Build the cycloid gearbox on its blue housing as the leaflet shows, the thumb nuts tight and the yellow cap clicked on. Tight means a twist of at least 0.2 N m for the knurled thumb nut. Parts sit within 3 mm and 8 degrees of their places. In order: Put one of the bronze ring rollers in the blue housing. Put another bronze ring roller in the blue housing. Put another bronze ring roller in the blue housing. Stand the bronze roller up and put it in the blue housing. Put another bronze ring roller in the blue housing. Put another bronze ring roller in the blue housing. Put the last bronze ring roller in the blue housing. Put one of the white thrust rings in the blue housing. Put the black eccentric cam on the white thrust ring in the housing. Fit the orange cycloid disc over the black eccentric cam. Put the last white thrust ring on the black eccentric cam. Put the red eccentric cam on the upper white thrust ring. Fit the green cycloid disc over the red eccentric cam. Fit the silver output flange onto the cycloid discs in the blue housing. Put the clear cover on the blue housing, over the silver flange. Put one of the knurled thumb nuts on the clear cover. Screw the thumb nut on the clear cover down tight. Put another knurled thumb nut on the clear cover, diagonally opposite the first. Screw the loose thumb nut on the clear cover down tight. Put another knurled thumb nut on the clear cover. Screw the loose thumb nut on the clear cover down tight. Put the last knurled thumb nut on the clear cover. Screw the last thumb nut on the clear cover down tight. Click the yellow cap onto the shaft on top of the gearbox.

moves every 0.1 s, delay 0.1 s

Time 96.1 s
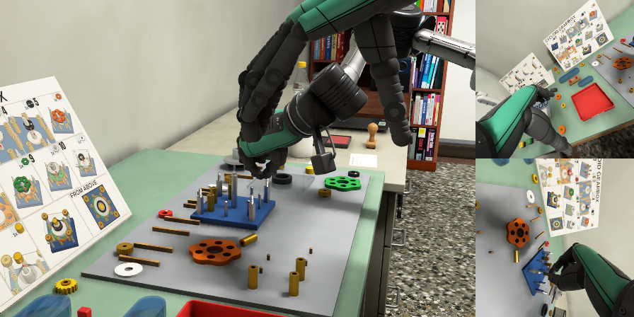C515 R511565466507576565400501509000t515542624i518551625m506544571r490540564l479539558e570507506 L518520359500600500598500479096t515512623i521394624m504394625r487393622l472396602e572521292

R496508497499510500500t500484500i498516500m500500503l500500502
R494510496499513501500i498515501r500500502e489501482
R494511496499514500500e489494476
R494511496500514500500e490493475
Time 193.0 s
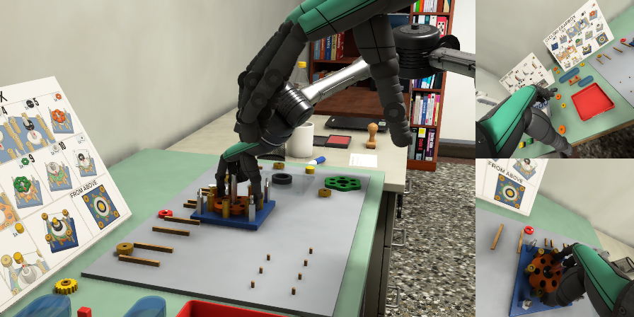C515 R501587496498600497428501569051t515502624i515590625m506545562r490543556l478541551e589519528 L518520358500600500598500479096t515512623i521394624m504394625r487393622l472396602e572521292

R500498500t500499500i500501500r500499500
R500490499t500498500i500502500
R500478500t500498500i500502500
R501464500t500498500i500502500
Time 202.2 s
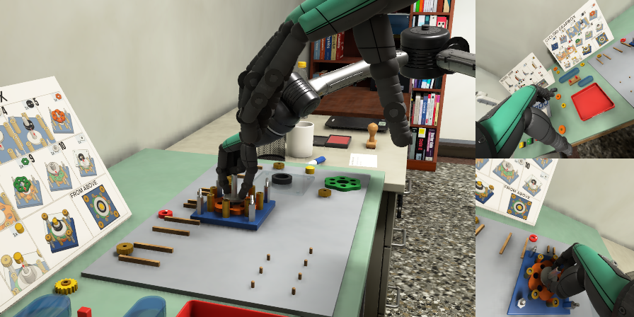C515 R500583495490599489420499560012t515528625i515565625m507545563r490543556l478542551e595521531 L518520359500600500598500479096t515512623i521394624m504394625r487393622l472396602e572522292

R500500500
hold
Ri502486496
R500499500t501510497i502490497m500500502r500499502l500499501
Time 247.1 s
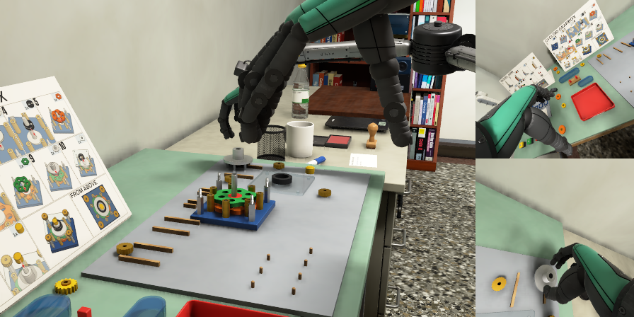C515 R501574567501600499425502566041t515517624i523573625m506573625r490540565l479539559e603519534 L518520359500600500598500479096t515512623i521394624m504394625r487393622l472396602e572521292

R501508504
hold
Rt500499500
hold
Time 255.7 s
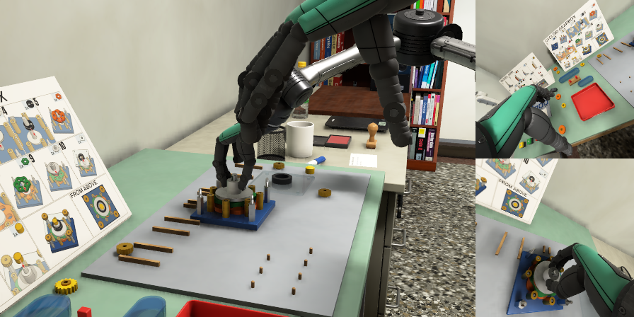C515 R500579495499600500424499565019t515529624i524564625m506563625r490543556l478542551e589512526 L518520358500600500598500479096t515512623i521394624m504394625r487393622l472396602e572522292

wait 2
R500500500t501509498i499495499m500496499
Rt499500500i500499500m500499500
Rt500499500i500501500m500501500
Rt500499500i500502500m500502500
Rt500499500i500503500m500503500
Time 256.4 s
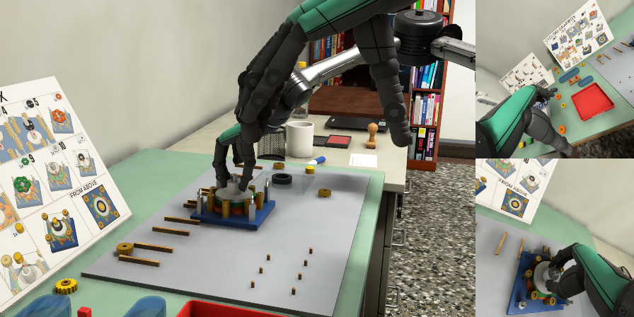C515 R500579495499600500424499565023t515527624i524565626m506565625r490543556l478542551e589513526 L518520358500600500598500479096t515512623i521394624m504394625r487393622l472396602e572522292

Rt500498500i500503500m500503500
Rt500496500i500504500m500504500
hold
Rt500498500r500499502l500499501
Rm500501500r500498506l501498505
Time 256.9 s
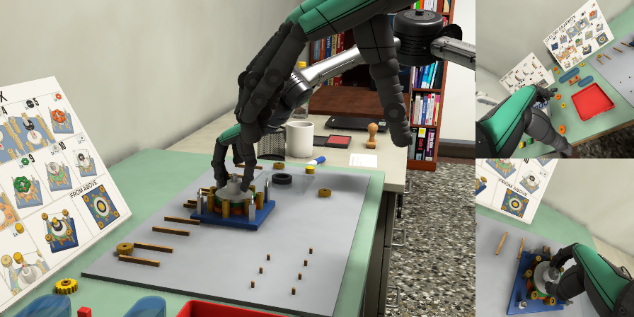C515 R500579495499600500424499565031t515523624i524570626m506569625r490543556l478542551e589513526 L518520358500600500598500479096t515512623i521394624m504394625r487393622l472396602e572522292

R500494500m500501500r500498505l500498504
R501483500r500498504l501498506
R502472502r500498504e506489501
R503466504l501500504e509486501
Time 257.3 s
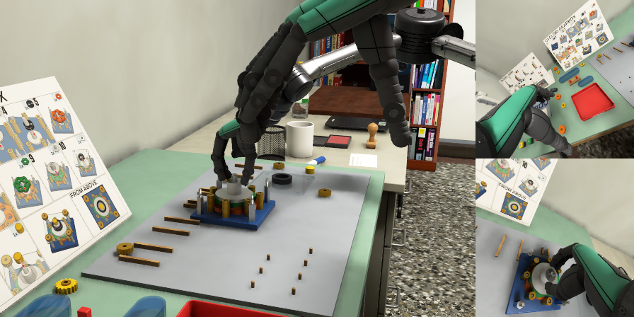C515 R500574495499600500424499565032t515523624i524570626m506570625r490540561l478539556e589512526 L518520359500600500598500479096t515512623i521394624m504394625r487393622l472396602e572522292

R507472512t500495500i500505500m500505500r500500502
R514491525t500489500i500511500m500511500r500501502
R520506537t500485500i500515500m500515500
R524515544500500499500m500511500
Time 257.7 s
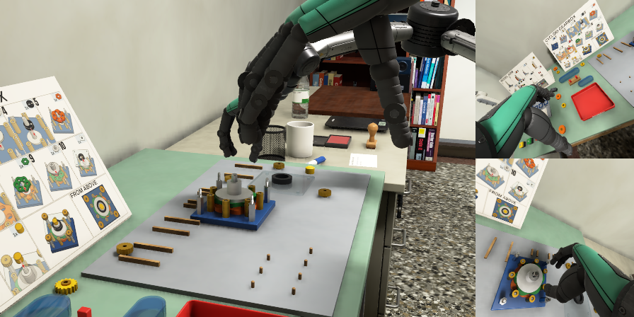C515 R504566502498600500424499565046t515517624i524577626m506577626r490540565l479539559e596509529 L518520358500600500598500479096t515512623i521394624m504394625r487393622l472396602e572521292

R526517547r500500501
R527517547500500499500
R527517546
R526517546500500499500
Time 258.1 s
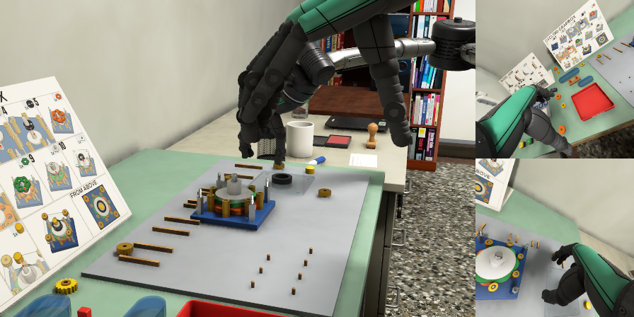C515 R515573522499600500424500565063t515508624i524586626m506586625r490540566l479539560e612517537 L518520358500600500598500479096t515512623i521394624m504394625r487393622l472396602e572521292

R524517542
R520516536500500499500
R514515525
R507514513
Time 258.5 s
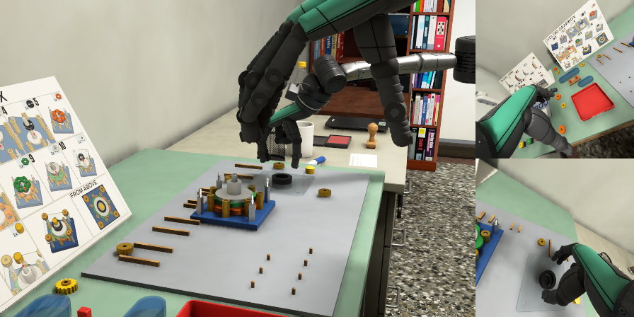C515 R525580538500600499423501564063t515508624i524586626m506586625r490540566l479539560e627524539 L518520359500600500598500479096t515512623i521394624m504394625r487393622l472396602e572521292

R503511505
hold
hold
R500500500
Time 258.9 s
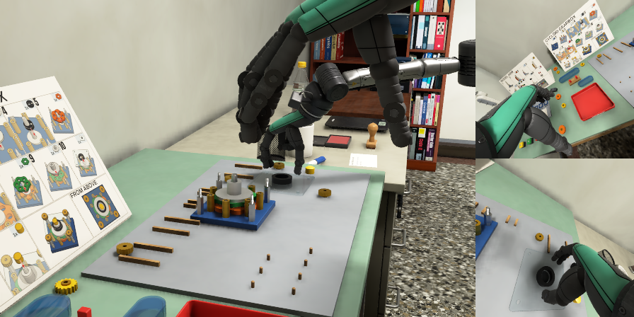C515 R526584540500600499424501564063t515508624i524586626m506586625r490540566l479539560e629526539 L518520358500600500598500479096t515512623i521394624m504394625r487393622l472396602e572521292

R500500500
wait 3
R500506499
R500512499
R500514499
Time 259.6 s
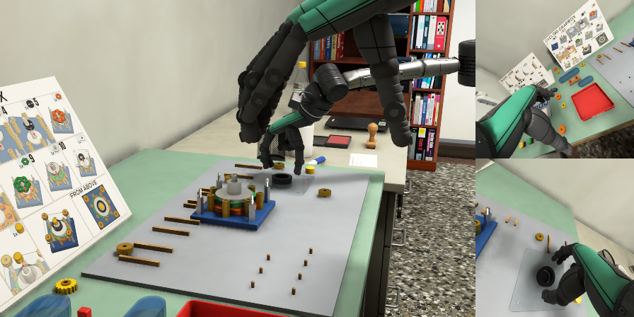C515 R526585540500600499424501564063t515508624i524586626m506586625r490540566l479539560e629526539 L518520358500600500598500479096t515512623i521394624m504394625r487393622l472396602e572521292

R500511499
R500506500
hold
hold
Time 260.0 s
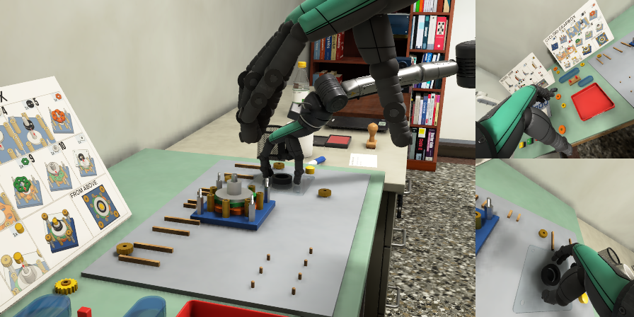C515 R526590540501600499424501565063t515508624i524586626m506586625r490540566l479539560e628526539 L518520358500600500598500479096t515512623i521394624m504394625r487393622l472396602e572521292

Rt500504500i500498500m500497500
Rt500506500i500496500m500495500
Rt500506500m500495500
Rt500505500i500496500m500495500
Rt500504500i500495500m500495500
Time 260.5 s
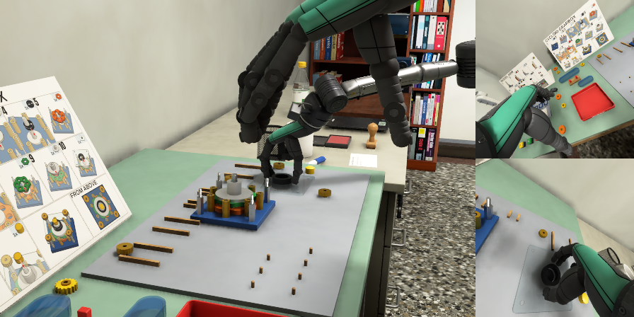C515 R526590540500600499424501565054t515513624i524582626m506581625r490540566l479539560e628526539 L518520358500600500598500479096t515512623i521394624m504394625r487393622l472396602e572521292

Rt500504500i500495500m500495500
Rt500504500i500495500m500495500
Rt500504500i500494500m500495500
Rt500504500i500494500m500495500
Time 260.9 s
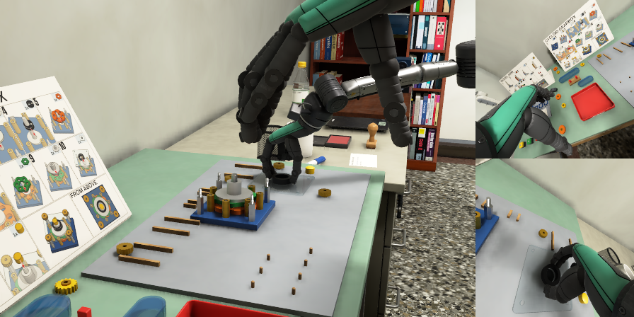C515 R526590540500600499424501565042t515518624i524576626m506575626r490540566l479539560e628526539 L518520358500600500598500479096t515512623i521394624m504394625r487393622l472396602e572521292

Rt500499500i500494500m500499500
Rt500505499i499497499m500497499
Rt501516497i499494498m500493498r500501498l500500498
Rt502526494i499490497m500489496r500500497
Rt503527493i499488497m500488496l501500497
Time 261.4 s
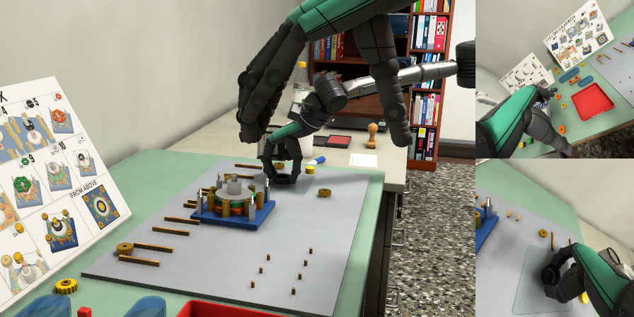C515 R526590540501600499424501565039t515519624i524573625m506573625r490540565l479539559e628526539 L518520358500600500598500479096t515512623i521394624m504394625r487393622l472396602e572521292

Ri499487497m499487496r500500497
Ri498486497r500500497l501501498
Rl500500498
Rm500488496r500500497l500500498
hold
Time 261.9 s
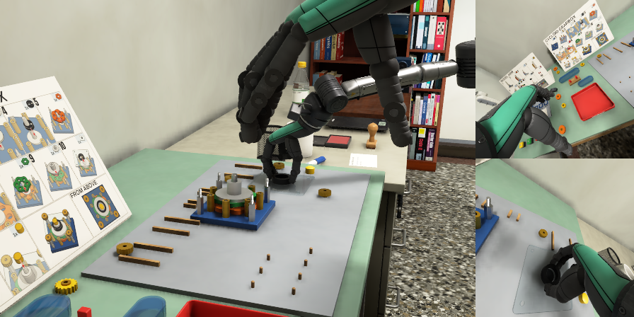C515 R526590540500600499424501565037t515520624i524573625m505572625r490540561l479540555e628526539 L518520358500600500598500479096t515512623i521394624m504394625r487393622l472396602e572521292

R500497500r500501497l500501498
R500489499
R501478499
R501466499r500501498l500501498
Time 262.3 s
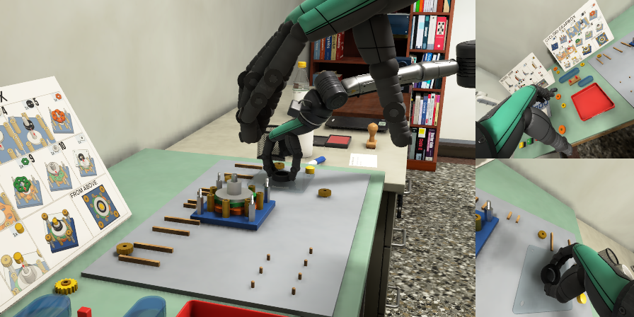C515 R526587540500600499424501564037t515520624i524573625m506572625r490541558l478541553e628526539 L518520359500600500598500479096t515512623i521394624m504394625r487393622l472396602e572521292

R499459497
R493465488
R486474476t502525493r499501499
R480482465e472482497 Le500501500
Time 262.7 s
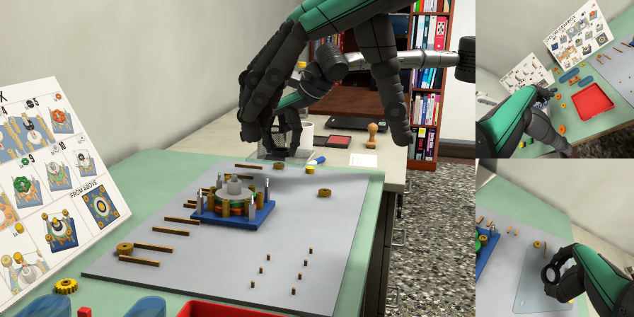C515 R524573537500600500424500565037t515520624i524573625m506572625r490541556l478542551e628524539 L518520359500600500598500479096t515512623i521394624m504394625r487393622l472396602e572521292

R476486457e466480493
R475488454e462479491
R475489454e461480488
R474487454500499501500
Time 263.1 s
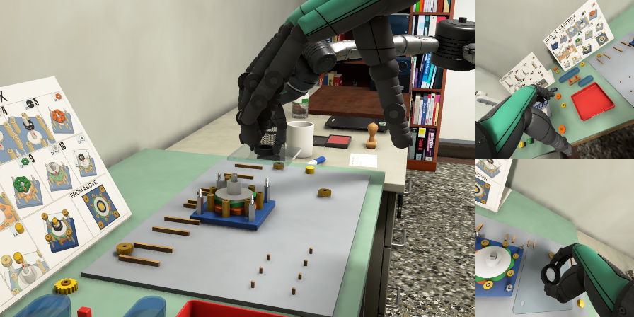C515 R514567519501600500424501564037t515520624i524573625m506572625r490542556l478542551e614517537 L518520358500600500598500479096t515512623i521394624m504394625r487393622l472396602e572522292

R475489455
R477490457
R480493462
R485506473
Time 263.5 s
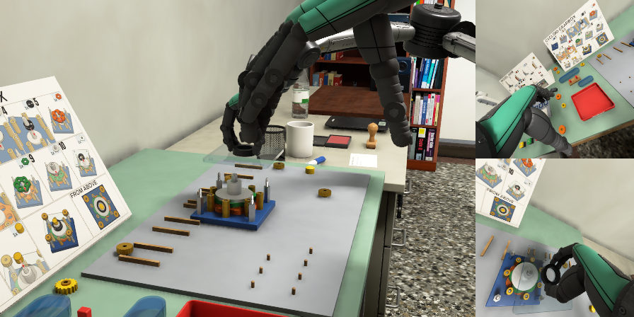C515 R503563500500600500423500564037t515520624i524573625m506572625r490542556l478542551e598510530 L518520358500600500598500479096t515512623i521394624m504394625r487393622l472396602e572522292

R491519485
R497521494
R499515499e497502499
R501508500
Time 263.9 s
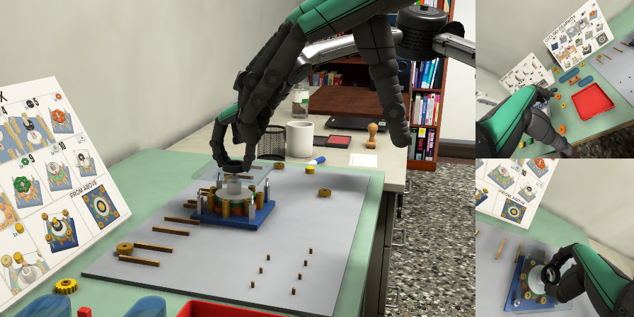C515 R500570495500600500423501564037t515520624i524573625m506572625r490542556l478542551e590510526 L518520359500600500598500479096t515512623i521394624m504394625r487393622l472396602e572522292

hold
hold
hold
R500499500
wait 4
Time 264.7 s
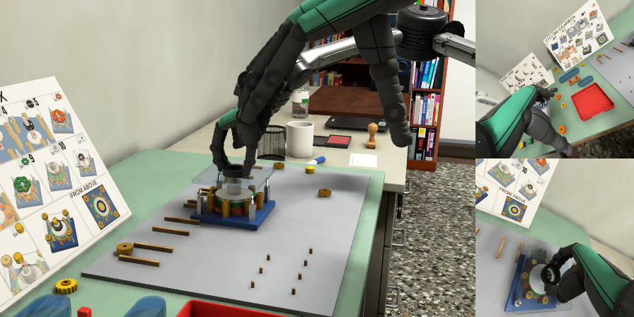C515 R500571495500600500423500564037t515520624i524573625m506572625r490542556l478542551e590510526 L518520358500600500598500479096t515512623i521394624m504394625r487393622l472396602e572522292

R500501501
R500503501500499499500
R500504501
R500504500500500500500
R500504500
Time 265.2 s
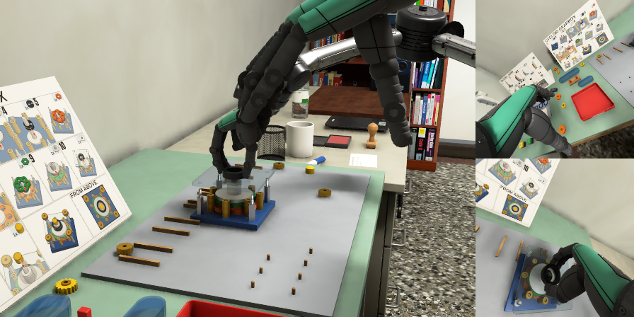C515 R500572495501600500422501563037t515520624i524573625m506572625r490542556l478542551e590511526 L518520358500600500598500479096t515512623i521394624m504394625r487393622l472396602e572522292

R500504500
R500504500
R501504500
R501504500
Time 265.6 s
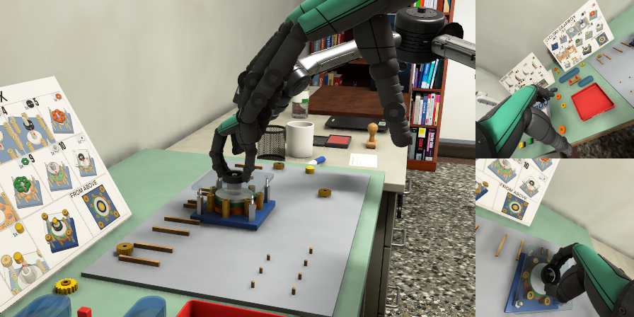C515 R499574495501600500423501563037t515520624i524573625m506572625r490542556l478542551e589511526 L518520358500600500598500479096t515512623i521394624m504394625r487393622l472396602e572522292

R500505500
R500505500
R500504500
R500503500
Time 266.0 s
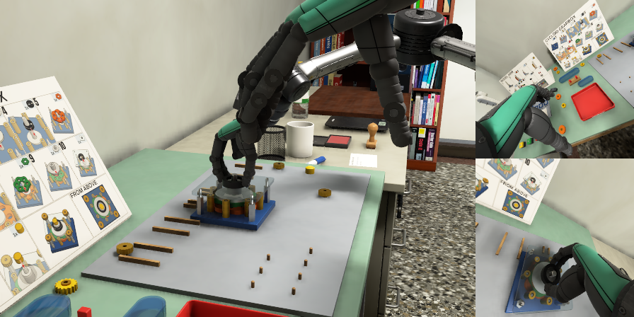C515 R500577495501600500423501563037t515520624i524573625m506572625r490542556l478542551e589512526 L518520358500600500598500479096t515512623i521394624m504394625r487393622l472396602e572522292

R500503500
R500502500
hold
hold
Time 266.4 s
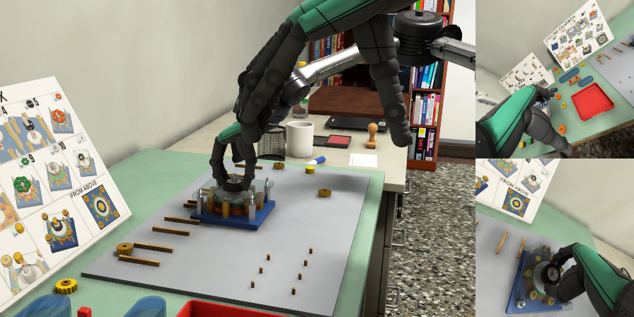C515 R499578495501600500423501563037t515520624i524573625m506572625r490542556l478542551e589513526 L518520358500600500598500479096t515512623i521394624m504394625r487393622l472396602e572522292

R501500500t501520496i499490498m500491498r500501500
Rt500507499i500497499m500497499
Rt500499500i500501500m500501500r500499500
Rt500499500i500501500m500501500r500499500
R500500500t500498500i500502500m500502500
Rt500498500i500502500m500502500
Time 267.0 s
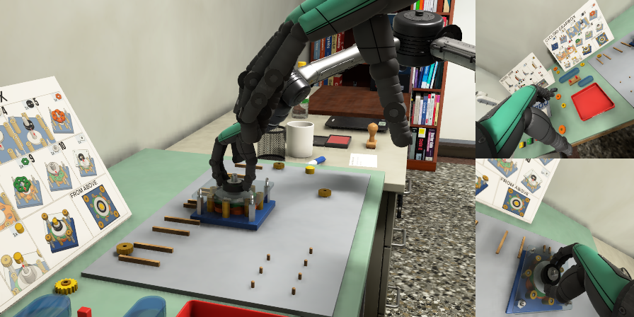C515 R500578495501600500423501563042t515518624i524575625m506574625r490542556l478542551e589513526 L518520358500600500598500479096t515512623i521394624m504394625r487393622l472396602e572522292

Rt500496500i500504500m500504500
Ri500502500
Rt500498500
hold
R500498500
R500488500
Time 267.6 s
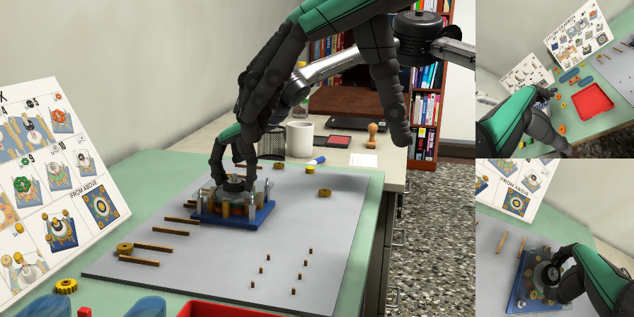C515 R500578495501600500423501563048t515515624i524578625m506577625r490542556l478542551e589513526 L518520358500600500598500479096t515512623i521394624m504394625r487393622l472396602e572522292

R501476500r500499502l500499501
R504467501r500499506l500499504
R509467504t500504500i499498500m500497500r500499510l501498508
R520482512i499499500m500499500r500500508
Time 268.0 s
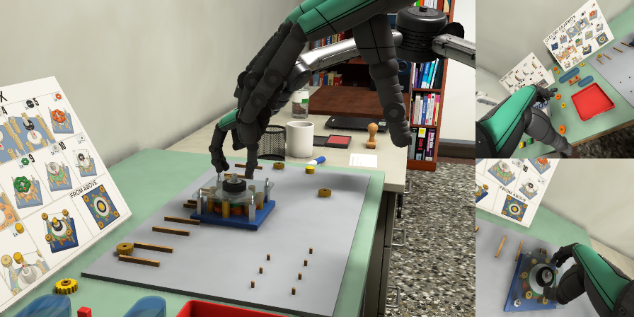C515 R500570495501600500423501563048t515515624i524578625m506578625r490541558l478541552e590510527 L518520358500600500598500479096t515512623i521394624m504394625r487393622l472396602e572522292

R532502519t501511499i499495500m500495499r500500503l501499503
R541514524t500503500i500497500m500497500r500500501l500500502e541512521
R546517526500499500500t501507499i500496500m500496499r500500499l501500500e549516521
R548518526t500498500i500499500m500500501r500500501l500500501
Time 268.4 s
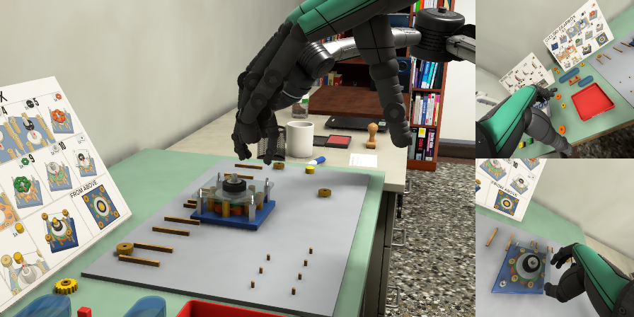C515 R515569503500600500423500563036t515522624i523574625m506573625r490540565l479539559e609514535 L518520359500600500598500479096t515512623i521394624m504394625r487393622l472396602e572522292

R548519526
R547520527
R545519526500499499500
R540518522
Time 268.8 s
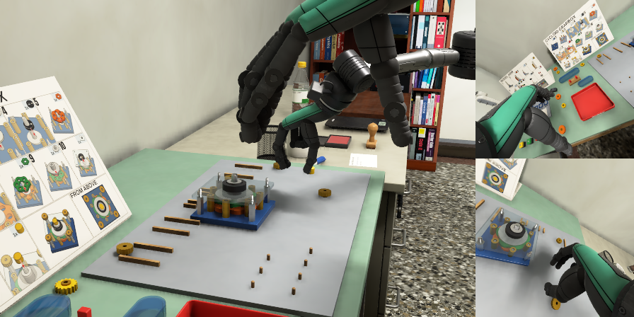C515 R533576513500600500422500563037t515521624i523573625m506574626r490540566l479539560e628524539 L518520358500600500598500479096t515512623i521394624m504394625r487393622l472396602e572522292

R532517518
R520516511
R509514505
R503509502
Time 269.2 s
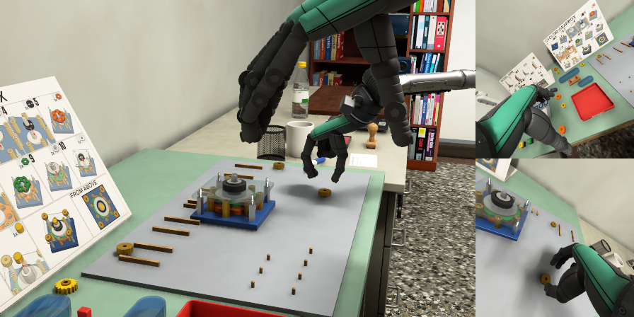C515 R547583520500600500421500562038t515521624i523573625m506574626r490540566l478539560e646534537 L518520358500600500598500479096t515512623i521394624m504394625r487393622l472396602e572522292

hold
hold
hold
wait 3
R500506499
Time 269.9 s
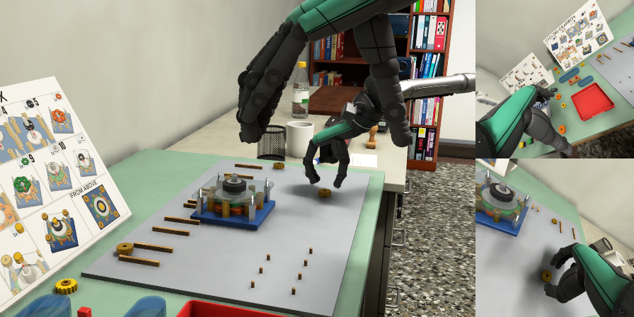C515 R547586520500600500421500562038t515521624i523573625m506574626r490540566l478539560e647534536 L518520358500600500598500479096t515512623i521394624m504394625r487393622l472396602e572522292

R500513499
R500514500
R500511500
R500506500
